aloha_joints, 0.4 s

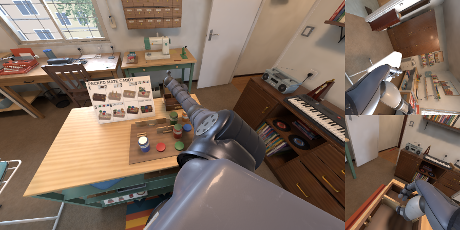R joints 29 43 7 54 -12 -86 108, 458 -748 101, 22 -27 -94, -65 -76 7, 19, tips 15 30 125, 24 64 126, 6 64 126, -10 41 65, -21 39 59. L joints 47 39 -7 132 9 -97 148, 556 336 573, 96 -23 17, -28 -86 42, 96, tips 15 12 123, 21 -106 124, 4 -106 125, -13 -107 122, -28 -104 102. Torso joints 780. Base. Head -57 47. Camera 94 -66 675, 37 -56 -74, -83 -55 0
[0.829, 0.681, -0.131, 2.308, 0.148, -1.690, 2.581, 1.00, 0.015, 0.012, 0.123, 0.021, -0.106, 0.124, 0.004, -0.106, 0.125, -0.013, -0.107, 0.122, -0.028, -0.104, 0.102, 0.509, 0.749, 0.125, 0.948, -0.209, -1.504, 1.892, 0.20, 0.015, 0.030, 0.125, 0.024, 0.064, 0.126, 0.006, 0.064, 0.126, -0.010, 0.041, 0.065, -0.021, 0.039, 0.059, 0.780, 0.000, 0.000, 0.000, -0.987, 0.828]

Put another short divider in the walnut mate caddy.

[0.828, 0.681, -0.131, 2.307, 0.148, -1.689, 2.580, 1.00, 0.015, 0.012, 0.123, 0.021, -0.106, 0.124, 0.004, -0.106, 0.125, -0.013, -0.107, 0.122, -0.028, -0.104, 0.102, 0.159, 0.779, 0.247, 1.475, -0.024, -1.592, 1.733, 0.21, 0.015, 0.030, 0.125, 0.024, 0.064, 0.126, 0.006, 0.064, 0.126, -0.010, 0.040, 0.066, -0.021, 0.039, 0.059, 0.780, 0.000, 0.000, 0.001, -0.987, 0.828]
